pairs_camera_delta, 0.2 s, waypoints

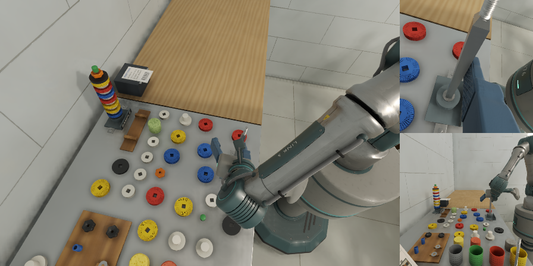R 125 47 646, 18 -36 92, 97 21 -10, 72. Camera 714, 4 -55 -83

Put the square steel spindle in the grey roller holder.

position x=+0 y=+9 z=-14 rotation rx=-0.5 ry=-0.1 rz=+0.0
